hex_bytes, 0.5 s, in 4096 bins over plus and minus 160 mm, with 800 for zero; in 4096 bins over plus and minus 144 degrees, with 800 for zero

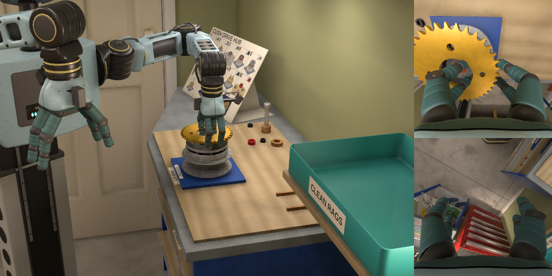R -240 413 872, 0 100 0, 73 0 68, 112, tips 19 -66 131, 19 66 131, -19 66 131, -19 -66 131. L 12 641 1417, -1 100 2, 24 2 -97, 45, tips 19 30 130, 19 -31 131, -19 -30 131, -19 31 131. Base. Camera 785, 0 41 91, 100 0 0

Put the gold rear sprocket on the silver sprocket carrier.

8008008008008008000008008008008008008008008008008008008007FF7F7865800800800BAD800800800800800800800800800800800800800800800
